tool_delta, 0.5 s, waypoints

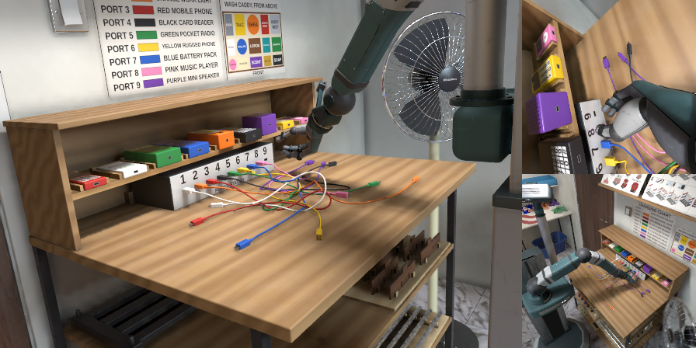R 42 246 1252, -88 19 43, 38 82 42, 26, tips 15 27 124, 24 67 126, 7 67 125. Base. Camera 1117, -2 25 97, 100 8 0

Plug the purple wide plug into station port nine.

R500500500500500500501t500500500i500500500m500500500 B514500500
